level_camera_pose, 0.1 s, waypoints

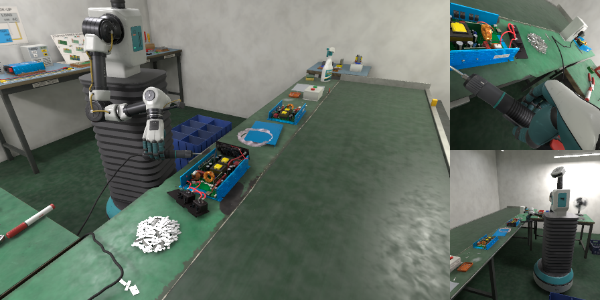R -251 510 895, 1 100 5, 6 5 -100, 33, tips 15 19 124, 21 66 126, 4 67 126, -13 67 122, -28 64 109. Base. Camera 556, 0 48 88, 100 0 0
R437628474501600505506505400033t500500500i500500500m500500500r500500500l500500500 B500500500

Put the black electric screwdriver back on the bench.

R438626469501600504528504404018t499530491i499485495m500492497r501495499l500498500 B500499500
